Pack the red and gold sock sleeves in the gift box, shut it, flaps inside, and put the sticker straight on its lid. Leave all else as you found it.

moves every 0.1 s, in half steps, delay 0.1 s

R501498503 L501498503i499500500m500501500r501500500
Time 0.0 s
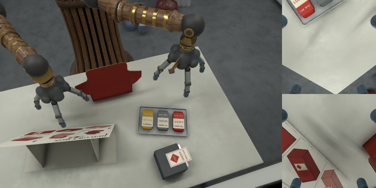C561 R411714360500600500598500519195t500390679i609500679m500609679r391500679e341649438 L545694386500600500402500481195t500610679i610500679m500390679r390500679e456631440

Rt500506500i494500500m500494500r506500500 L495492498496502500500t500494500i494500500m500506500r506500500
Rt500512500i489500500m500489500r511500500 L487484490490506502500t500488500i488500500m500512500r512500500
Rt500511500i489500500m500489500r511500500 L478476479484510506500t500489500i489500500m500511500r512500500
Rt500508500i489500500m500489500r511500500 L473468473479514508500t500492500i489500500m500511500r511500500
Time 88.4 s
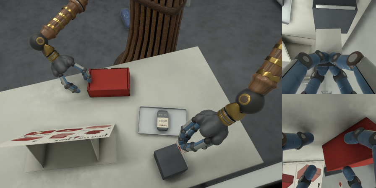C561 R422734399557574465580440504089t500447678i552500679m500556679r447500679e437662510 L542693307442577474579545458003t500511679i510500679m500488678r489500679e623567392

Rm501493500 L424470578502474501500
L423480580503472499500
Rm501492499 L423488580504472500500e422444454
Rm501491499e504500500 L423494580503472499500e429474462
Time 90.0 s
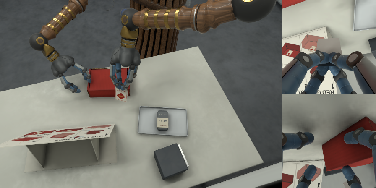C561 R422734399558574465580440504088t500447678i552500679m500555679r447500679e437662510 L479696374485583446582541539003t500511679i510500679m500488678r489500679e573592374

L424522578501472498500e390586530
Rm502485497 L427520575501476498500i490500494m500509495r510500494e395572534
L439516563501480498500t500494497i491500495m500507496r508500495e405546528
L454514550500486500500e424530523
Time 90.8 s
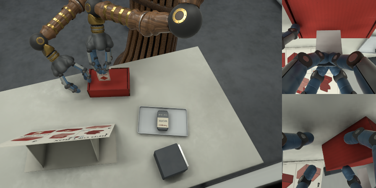C561 R422734399558574465580440504087t500447678i552500679m500554679r447500679e437662510 L455704399503584445568538562003t500511679i511500679m500488678r489500679e537616384

Rm502483496
hold
Rm502483496 Lr508501496
Rm502482496 Li491501495
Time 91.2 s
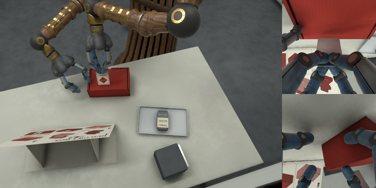C561 R422734399558574465580440504087t500447678i552500679m500554679r447500679e437662510 L454704400503584446568538562003t500510679i511499679m499488678r488499678e536616385

L501500503
L503502503
hold
Rm502481495
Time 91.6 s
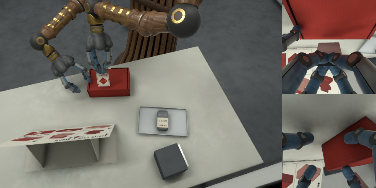C561 R422734399558574465580440504087t500447678i552500679m500554679r447500679e437662510 L454704400503584445568538562003t500511679i511499679m499488678r488499679e537616385

hold
hold
Rm502481495 L500500496
Rm502480495 L500504491501500498500
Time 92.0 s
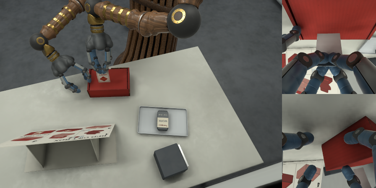C561 R423734399558574465580440504087t500447678i552500679m500554679r447500679e437662510 L454704400503584446568538562003t500511679i511499679m499488678r488499679e537616385

L500508496
L500510504
L500510511498500499500
L499510517
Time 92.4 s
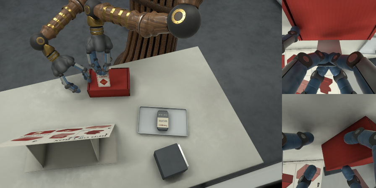C561 R423734399558574465580440504087t500447678i552500679m500553679r447500679e437662510 L454706399503584446569537562003t500511679i511499679m499488678r488499679e537617385

Rm502479495 L499512522
L499514522
L499516522
L498520523
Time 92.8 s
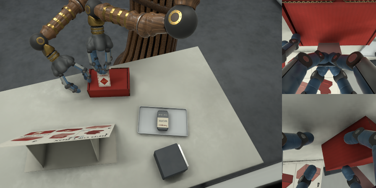C561 R423734399558574465580440504086t500447678i552500679m500553679r447500679e437662510 L454708402504584445569538562003t500511679i511499679m499488678r488499679e535619387

L498522523502500501500
L500520520504500500500e492508508
Rm503479494 L501520518506500501500
L499520517506500501500
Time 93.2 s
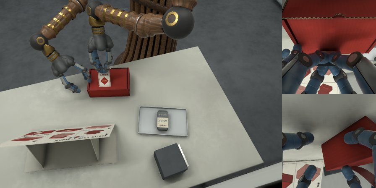C561 R423734399558574465580439504086t500447678i552500679m500553679r447500679e437662510 L454713407504584446569537563003t500511679i511499679m499488678r488499679e533622390

Rm503478494 L500522515511500500500
L501522513515500500500
L501518512515500500500
L500516509517500501500
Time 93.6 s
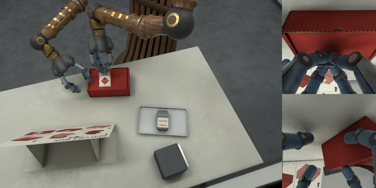C561 R423734399558574465579439504086t500447678i552500679m500553679r447500679e437662510 L454719411504588453569532566003t500511679i511499679m499488678r488499679e535625391

L499512506513500501500
L500508504508500501500
hold
Rm502478494 L499500502502500501500
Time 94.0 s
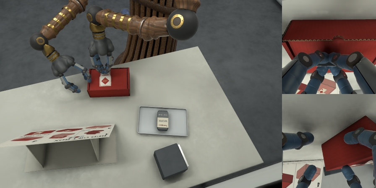C561 R423734399558574465579439504086t500447678i552500679m500553679r447500679e437662510 L454722412503592462568526568003t500511679i511499679m499488678r488499679e538626391

hold
hold
L499500502509500500500t500496498i494501497m501505498r506501497
Rm502477494 L500500500517500501500t500499499i498501498m501501499r502501499e517492490
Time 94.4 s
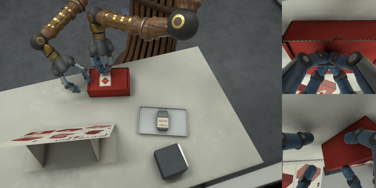C561 R423734399558574465579439504086t500447678i552500679m500553679r447500679e437662510 L454722412503593462568526568003t500511679i511499679m499488678r488499679e538626391

L502502496523500502500t500503500i503500500m501497501r497500500
L502504496530500502500t500508500i508500500m501491501r492500500
R498510504 L502506495532500501500t500515501i514500500m501484500r485501499
L502508496531500503500t500516501i518500501m500479499r479501499
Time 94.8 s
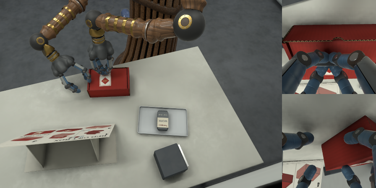C561 R423734399558574465579439504086t500447678i552500679m500553679r447500679e437662510 L454723412502598478568514572008t500512678i512500678m500484679r485499679e544624389

L502508496531500503500t500520502m500488500r485501500
L503508497530500502500t500521504i518497505m500497501r494500501
L503508497523500503500t500513501i507499501r501500501
L501506498514500502500t500503500i498500499m500501499r499500500e507498499
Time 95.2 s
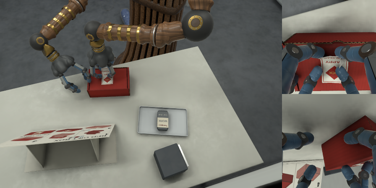C561 R423734399558573465579439504086t500447678i552500679m500553679r447500679e437662510 L454725412501600499568500573042t500529678i526501679m500467679r467500678e551625389

L501506503511500500500t500494499i492500497m500504498r503500498
L499506506t500489498i488500496m500508496r507500497
L499504508t500489497i490500496
L500502509503500499500
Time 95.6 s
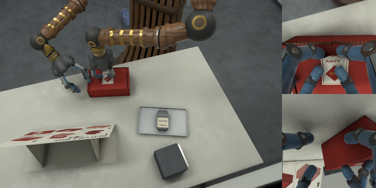C561 R423734399558573465579439504085t500447678i552500679m500552679r447500679e437662510 L454725412499600510568493573040t500531678i523500677m501471677r471500676e552625389

L500502511m499507497r503500499
L500502515t500495498
Rm502479494 L498502523
L499502528503500499500
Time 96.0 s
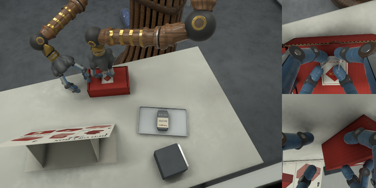C561 R422734399558573465579439504084t500447678i552500679m500551679r447500679e437662510 L454725413499599510568493573038t500527677i517500674m500470677r475500675e552625390

L500502530
Rm500480494 L502502529503500499500i500500501m502509498r499500501
L501502527t500500501i501500501r498500501
Rm499482495 L501502522t500501501i502500501m502507498r498500501
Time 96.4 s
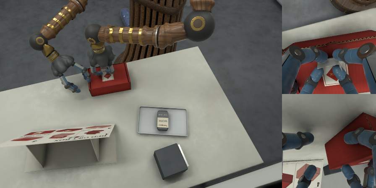C561 R422734399558573465579439504083t500447678i552500679m502550678r447500679e437662510 L453725417499599511568493573036t500523676i517500674m498468678r476500675e552626391

Rm499482496 Lt500502501i504500502m501501500r496500502
Rm499483496 L500502504m500499500r496500502
Rm498484497 Lt500502501i503500502m500498501r495500502
Li503500501m500497501
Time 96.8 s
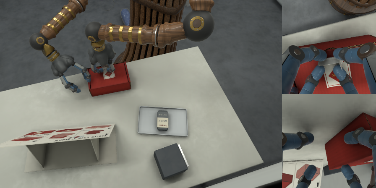C561 R423734399558573465579439505083t500447678i552500679m502550678r447500679e437662510 L453725420499599512568492573032t500526677i521500676m500474677r474500676e552627391

Rm498484497 Lt500501501r495500502
Rm498485497 L500498500496498500500i502500501
L500494500489496500500m501498501
Rm497485497 L499492502481494498500m500498501
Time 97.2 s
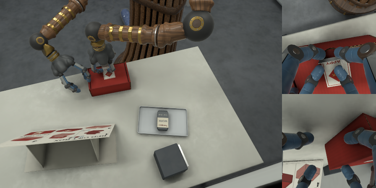C561 R422734399558573465579439505083t500447678i552500679m501550678r447500679e437662510 L453725420499599510567493574036t500528679i523500678m500472678r471500677e552627391

L497490501473490497500t500501500i501500500e471494496
Rm497486497 L497488501469488495500t500503501i506500501r501500501
Rm499486498 L499488502468486494500
R502510501m499487498 L501490503469484495500t500502500
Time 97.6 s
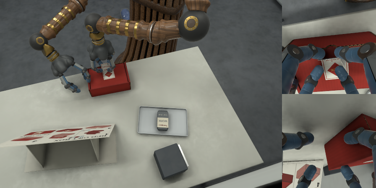C561 R422734399558574465580440505083t500447678i552500679m500550678r447500679e437662510 L453723419502600492562505578039t500529679i526500678m500470678r469500679e547627391

Rm499487498 L501492503471486496500
Rm499487498 L501494503477490497500
Rm499488498 L501496503486494498500
hold
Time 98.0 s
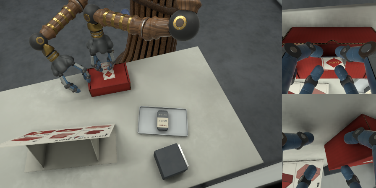C561 R422734399558574465580440505083t500447678i552500679m499550678r447500679e437662510 L453721419506596473554520582041t500531679i530500679m500470678r470500679e539629394

Rm499488498
Rm499489498 L500500500498500499500
hold
Rm499490499 Lt500499500
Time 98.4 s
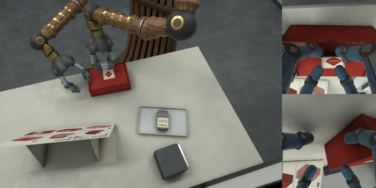C561 R422734399558574465580440505083t500447678i552500679m500550678r447500679e437662510 L453721419507595470553522582041t500531679i530500679m500470678r470500679e538629394

Lt500499500i496500500m500502501r503500500
Rm500490499 L503500503i494500500m500504501r505500500
L505500504498498499500t500500499i494500500m500505500r506500500
Rm500491499 L504500506t500501500i494500500m500506500r506500500
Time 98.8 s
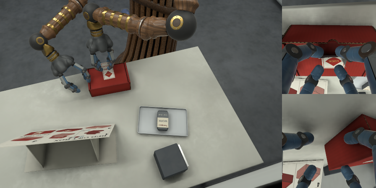C561 R422734399558574465580440505084t500447678i552500679m499551679r447500679e437662510 L453721419507595470553522582040t500531679i528500679m500471679r471500679e538629394

L504502506498500499500i494500500m500506500r506500500
L506500507t500502501i494500500m500506500r506500500
L506500507496500498500i493500499m500506499r506500499
Rm500491499 L506500507i493500499m500506499r506500499
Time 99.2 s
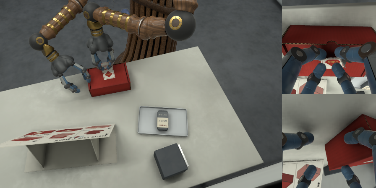C561 R422734399558574465580440505084t500447678i552500679m500551679r447500679e437662510 L454721420508595468553523582032t500530678i520500680m500478680r479500680e537630395

L504500506497500501500i494500499m500506499r506500499
Rm500492499 L504502506497500501500i494500500m500505500r505500500
L504502506496500498500i495500500m500505500r505500500
L505502504i494500500m500505500r505500500
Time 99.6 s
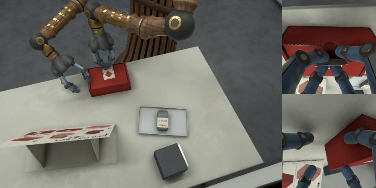C561 R422734399558574465580440504084t500447678i552500679m500551679r447500679e437662510 L455721421508594466553525581027t500531679i513500679m500485679r485500679e537630395

L505502504498500499500i499500499m500506500r500500499
Rm500492499 L506500507498500499500t500497499i494500496m500504497r504500497
Rm500492499 L506500507498500499500t500494498i489500493m500508494r508500495
L505500504498500499500t500492496i484501491m500511492r513500493
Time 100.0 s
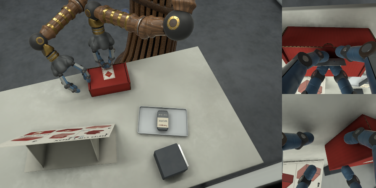C561 R422734399558574465580440504085t500447678i552500679m500552678r447500679e437662510 L455722422509593464553526581022t500530679i514499681m500488680r487500679e536631396

Rm500493500 Lt500494497i483501491m500512493
hold
Lt500499500
Li485500491m500510494
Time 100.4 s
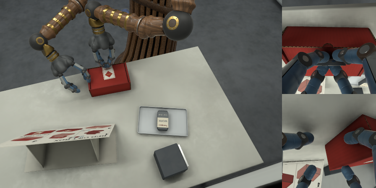C561 R422734399558574465580440504085t500447678i552500679m500552679r447500679e437662510 L455722422509593464553526580013t500522675i512500680m500490678r488500678e535631396

hold
hold
Rm501492499
Li486500492
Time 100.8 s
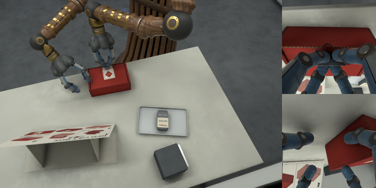C561 R422734399558574465580440504085t500447678i552500679m500552679r447500679e437662510 L455722422509593463553526580013t500522675i511501680m500490678r489500678e535631396

Lm500509494
Lr511500494
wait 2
Li487500492r510501494
hold
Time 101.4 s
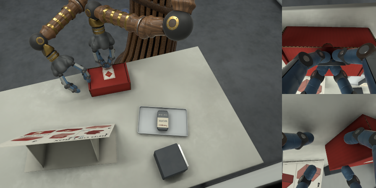C561 R422734399558574465580440504085t500447678i552500679m500552679r447500679e437662510 L455722422509593463553526580013t500522675i511501679m500489677r489500678e535631396

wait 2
Rm502493500
hold
Lm500508495
Li488499493
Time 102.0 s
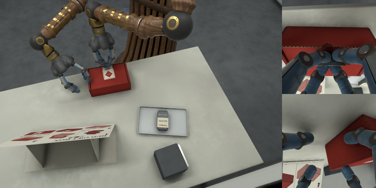C561 R422734399558574465580440504085t500447678i552500679m500552679r447500679e437662510 L455722422509593463553526580013t500522675i510502679m501490677r489501678e535631396

hold
hold
hold
hold
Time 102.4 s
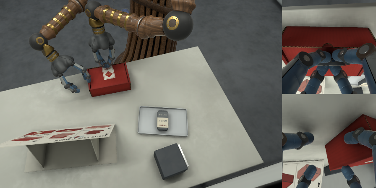C561 R422734399558574465580440504086t500447678i552500679m500553679r447500679e437662510 L456722422509593463553526580013t500522675i510503679m501490677r489501678e535631396

Lr509502494
Li489499493m501508495
hold
hold
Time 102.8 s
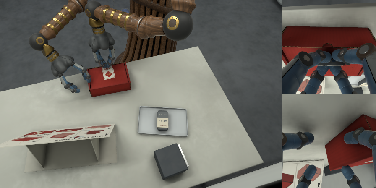C561 R422734399558574465580440504086t500447678i552500679m500553679r447500679e437662510 L456722422509593463553526580013t500522675i510503679m501490677r489501678e535631396

hold
Rm502492499 Li489499493m500507495
hold
hold
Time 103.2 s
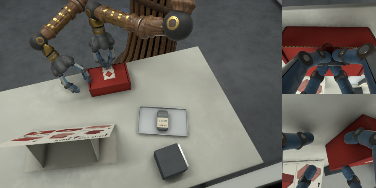C561 R422734399558574465580440504086t500447678i552500679m500553679r447500679e437662510 L456722422509593463553526580013t500522675i510503678m501490677r489501677e536631396

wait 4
Rm501492499
hold
hold
Lr508502495
hold
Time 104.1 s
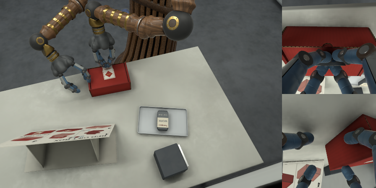C561 R422734399558574465580440504085t500447678i552500679m500552679r447500679e437662510 L456722422509593463553526580013t500522675i510504678m501490676r489501677e536631396

hold
hold
hold
hold
Lm501507496
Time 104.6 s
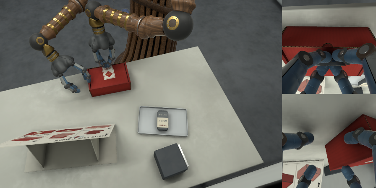C561 R422734399558574465580440504086t500447678i552500679m500553679r447500679e437662510 L456722422509593463553526580013t500522675i510504678m501490676r489501677e536631396

hold
hold
hold
hold
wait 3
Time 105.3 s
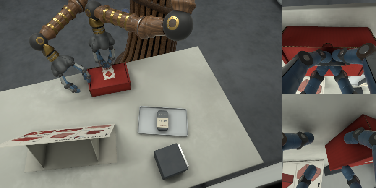C561 R422734399558574465580440504086t500447678i552500679m500553679r447500679e437662510 L456722422509593463553526580013t500522675i510504678m501490676r489501677e536631396

hold
hold
hold
hold
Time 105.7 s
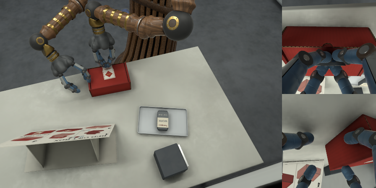C561 R422734399558574465580440504086t500447678i552500679m500553679r447500679e437662510 L456722422509593463553526580013t500522675i510504678m501490676r489501677e536631396

Rm502491499
L501496503
L503492499498500499500
L503486493496500500500e495488491
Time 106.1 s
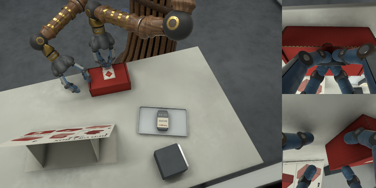C561 R422734399558574465580440504085t500447678i552500679m500552679r447500679e437662510 L456722422509593463553527580013t500522675i510504678m501490676r489501677e536631396

L505482489496500500500
L506480487494500499500m501506496
L506480487493500497500
L506478487493500497500
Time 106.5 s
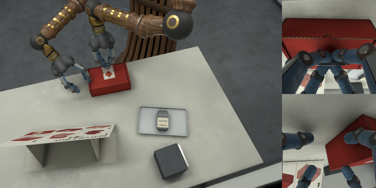C561 R422734399558574465580440504086t500447678i552500679m500553679r447500679e437662510 L456718419510591459553530579012t500522675i509504678m501490676r490502677e535629394

L504478486492500499500
L505480485492500499500
L505482485492500499500
L505480485492500499500
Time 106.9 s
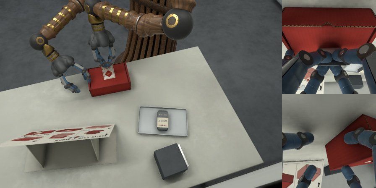C561 R422734399558574465580440504085t500447678i552500679m500552679r447500679e437662510 L457714416511589455554533577012t500522675i509505677m501491676r490502677e534627393

L504480486495500498500
L504478486495500498500
L505480485494500499500e494486489
L502482486496500500500e494484489
